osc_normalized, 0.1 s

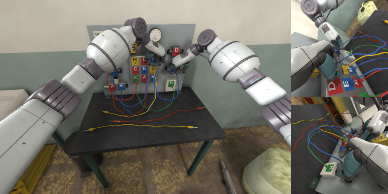R 947 -232 205, 40 2 -92, -7 100 -1, 10, tips 24 36 134, 26 80 135, 9 54 93. L 955 -94 263, 41 3 -91, -7 100 0, 0, tips 27 -46 132, 28 -65 134, 9 -56 79. Base. Head -3 38. Camera 253 -4 557, 79 -3 -62, -4 -100 0

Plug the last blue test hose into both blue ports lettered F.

[0.000, 0.000, 0.000, 0.000, 0.000, 0.000, 0.84, 0.000, 0.000, 0.000, 0.000, 0.000, 0.000, 0.000, 0.000, 0.000, 0.013, -0.001, 0.000, 0.000, 0.000, 0.000, 0.99, 0.000, 0.000, 0.000, 0.000, 0.000, 0.000, 0.000, 0.000, 0.000, 0.000, 0.000, 0.000, 0.000, 0.000]
